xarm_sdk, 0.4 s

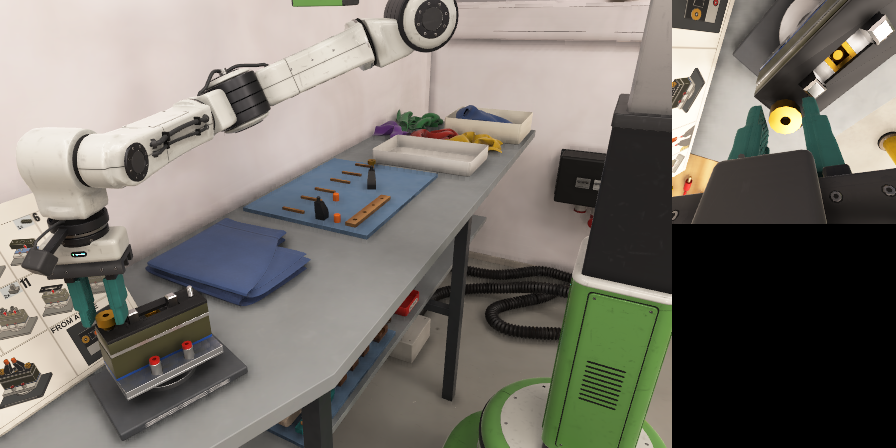R 540 610 1002, 0 0 -100, -80 -59 0, 33. Base. Camera -35 934 1397, 47 -78 -42, -86 -50 -3
arm.set_servo_cartesian([540.3, 610.2, 1001.9, 180.0, 0.0, -53.5])
arm.set_gripper_position(295)
base.move(0.0, 0.0, 0.0)

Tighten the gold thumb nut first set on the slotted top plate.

arm.set_servo_cartesian([540.5, 610.4, 1002.5, 179.9, 0.0, -16.1])
base.move(0.0, -0.1, 0.0)
